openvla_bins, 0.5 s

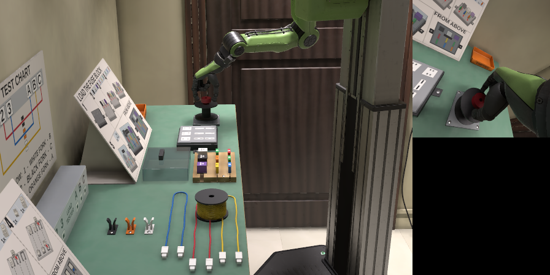R -2 -143 2069, 3 93 37, -96 -8 27, 30, tips 15 16 124, 15 77 125, 6 43 74, -10 41 66. Base. Camera 1527, -2 -93 -37

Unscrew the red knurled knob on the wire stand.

128 128 128 128 128 128 44 128 132 128 128 124 128 128 128 128 128 128 128 128 128 128
